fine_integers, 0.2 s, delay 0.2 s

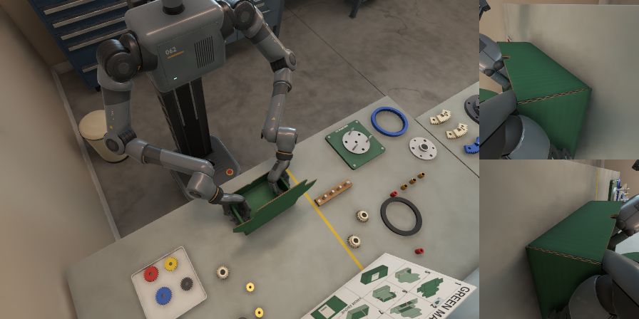R 594 -116 888, 76 -12 -64, 0 98 -19, 8, tips 15 33 123, 24 57 123, 6 57 123, -13 57 120. L 596 102 885, 74 9 -66, 3 98 17, 8, tips 17 -34 123, 25 -58 123, 6 -58 123, -13 -57 121. Base. Camera 820 -285 1892, -39 28 -88, 56 83 2
59438,-11609,88775,-980,22692,-2169,782,1536,3255,12308,2439,5653,12296,560,5719,12289,-1346,5679,12033,59564,10237,88548,1281,23015,1838,772,1718,-3401,12332,2454,-5807,12306,560,-5839,12296,-1348,-5716,12103,0,0,0

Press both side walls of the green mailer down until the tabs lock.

59555,-11494,86045,-1010,22502,-2127,0,1818,4418,11995,2455,5532,12256,560,5711,12291,-1330,5640,12033,59584,10102,87302,1339,22807,1734,0,1753,-4438,12017,2444,-5685,12253,560,-5858,12306,-1356,-5707,12105,-1,0,-2
